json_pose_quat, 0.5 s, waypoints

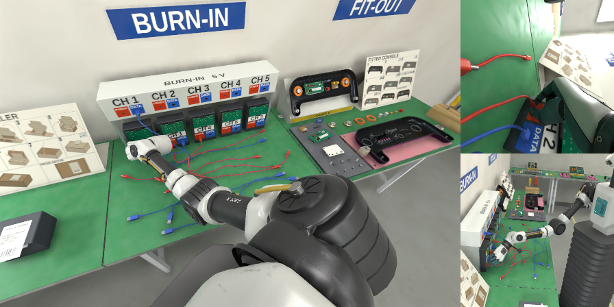R 713 -208 45, 65 -33 -68, 46 89 1, 0, tips 18 36 124, 16 57 126, 6 45 63, -10 43 56, -22 42 51. Base. Head -49 49. Camera 51 -59 688, 42 -50 -76, -75 -66 2
{"arm": {"position": [0.713, -0.208, 0.045], "rotation": [0.391, 0.218, 0.890, -0.092], "gripper": 0.000, "thumb": [0.018, 0.036, 0.124], "index": [0.016, 0.057, 0.126], "middle": [0.006, 0.045, 0.063], "ring": [-0.010, 0.043, 0.056], "little": [-0.022, 0.042, 0.051]}, "base": [0.000, 0.000, 0.000], "head": [-0.851, 0.848]}

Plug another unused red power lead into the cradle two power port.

{"arm": {"position": [0.722, -0.219, 0.051], "rotation": [0.398, 0.220, 0.885, -0.097], "thumb": [0.018, 0.066, 0.110], "index": [0.022, 0.025, 0.109], "middle": [0.006, 0.044, 0.063]}}
